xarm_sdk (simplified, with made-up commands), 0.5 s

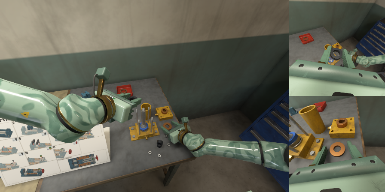R 479 -235 15, 84 24 -49, 28 -96 0, 64. L 426 -45 324, 62 -62 -48, -71 -70 0, 36. Base. Head -13 44. Camera 127 -18 621, 71 -16 -69, -22 -98 0
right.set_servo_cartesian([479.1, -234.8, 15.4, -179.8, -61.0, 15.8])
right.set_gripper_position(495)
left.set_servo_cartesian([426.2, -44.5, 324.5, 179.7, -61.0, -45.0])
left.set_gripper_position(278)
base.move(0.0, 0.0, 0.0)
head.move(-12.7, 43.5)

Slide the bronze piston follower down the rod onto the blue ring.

right.set_servo_cartesian([479.1, -234.7, 15.5, -179.7, -60.9, 15.8])
right.set_gripper_position(293)
left.set_servo_cartesian([426.0, -44.6, 324.7, 179.7, -61.0, -44.9])
left.set_gripper_position(0)
